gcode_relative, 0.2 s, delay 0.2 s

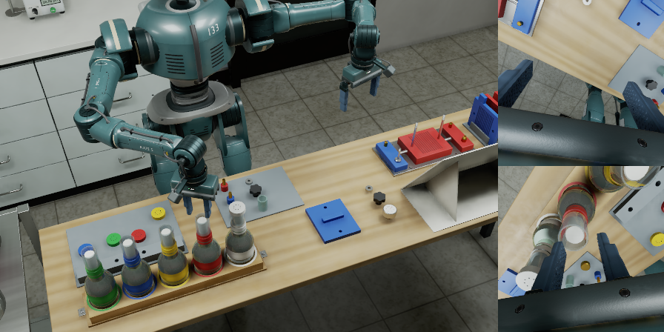R 570 -131 1052, 0 0 -100, -55 -83 0, 39. L 372 420 1119, 1 0 -100, 29 -96 1, 110. Base. Camera 1576 -302 2169, -69 22 -69, 33 94 -3

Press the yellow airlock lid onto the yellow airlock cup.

T1 G91 G1 X-38.4 Y-12.2 Z-21.1 A0.0 B0.0 C0.0 S59.5
